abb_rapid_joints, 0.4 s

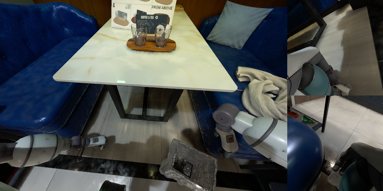R joints 91 63 -74 115 67 -106 -141, 575 -397 336, 23 -17 -96, -93 -33 -16, 62, tips 21 17 153, 30 99 155, 6 99 155. L joints 41 69 -60 96 -158 -2 -166, 410 394 56, 4 1 -100, -66 75 -2, 0, tips 21 -41 154, 30 -60 154, 6 -61 155. Torso joints 61. Base. Camera 329 19 972, 59 16 -79, 26 -97 0
T_ROB_R: MoveAbsJ [91.5,62.8,-73.5,115.1,66.9,-106.1,-141.3], vmax, fine, tool0;
T_ROB_R: g_MoveTo 61.9;
T_ROB_R: Set_thumb [21.0,17.1,153.0];
T_ROB_R: Set_index [29.8,99.4,154.7];
T_ROB_R: Set_middle [5.8,99.5,154.6];
T_ROB_L: MoveAbsJ [41.4,68.7,-60.4,96.3,-158.4,-2.3,-166.3], vmax, fine, tool0;
T_ROB_L: g_MoveTo 0.0;
T_ROB_L: Set_thumb [21.5,-41.2,153.9];
T_ROB_L: Set_index [29.7,-59.9,154.0];
T_ROB_L: Set_middle [5.8,-60.5,154.9];
Set_torso [60.7];
Set_base [0.0,0.0,0.0];

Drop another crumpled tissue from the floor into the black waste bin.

T_ROB_R: g_MoveTo 62.5;
T_ROB_R: Set_index [29.8,99.2,154.1];
T_ROB_R: Set_middle [5.8,99.6,154.6];
T_ROB_L: MoveAbsJ [38.5,71.8,-57.0,101.1,-157.6,-0.6,-166.1], vmax, fine, tool0;
T_ROB_L: Set_thumb [22.4,-52.6,151.2];
T_ROB_L: Set_index [29.8,-56.0,152.4];
T_ROB_L: Set_middle [5.8,-58.2,152.9];
Set_base [0.1,0.1,0.0];
